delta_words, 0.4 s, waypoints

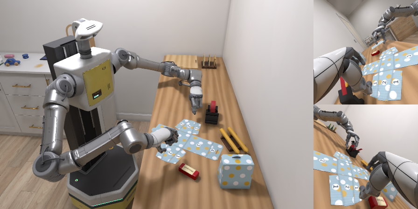R 52 736 783, 42 87 27, 73 -50 46, 38, tips 13 13 127, 16 88 129, 7 47 80, -11 44 71. L 194 735 1030, -2 87 -50, 3 50 87, 39, tips 13 -13 128, 16 -88 129, 7 -47 80, -11 -44 72. Base. Camera 1643, -1 55 83, 100 1 0

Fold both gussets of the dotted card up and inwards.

R left 8 down 12 near 15 tipaway 0 open 1t500500500m500500500r500500500 L right 8 down 12 away 13 cw 1 close 1t500500500i500500500m500500500r500500500 B500500500
